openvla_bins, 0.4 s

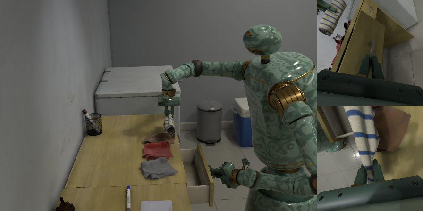R 56 62 1754, 4 94 34, -100 4 -1, 16. L 248 305 1573, -66 1 76, 38 87 32, 9. Base. Camera 1482, -3 -94 -33

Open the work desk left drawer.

128 128 128 128 128 128 23 161 127 129 128 128 128 0 128 128 128
